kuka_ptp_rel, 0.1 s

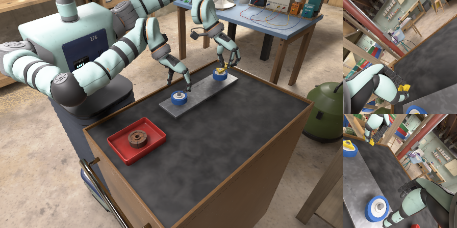R joints 96 19 -59 93 93 -120 117, 490 99 103, 0 0 -100, 99 15 0, 62, tips 12 -2 105, 17 76 107, 4 67 107. L joints 110 84 -96 111 91 -73 90, 551 297 112, 6 1 -100, -98 -19 -6, 14, tips 11 -24 104, 18 -46 107, 2 -55 106. Torso joints 239. Base. Camera 938 -383 563, -54 52 -67, 73 68 -6

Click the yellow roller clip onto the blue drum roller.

R: PTP_REL {A1 0.30, A2 1.79, A3 1.13, A4 -1.14, A5 0.70, A6 0.05, A7 -2.05}
R: GRIP(76.2)
R: SET_index({index_x 0.0, index_y 1.7, index_z -1.1})
R: SET_middle({middle_x 0.0, middle_y 4.7, middle_z -0.5})
L: GRIP(0.0)
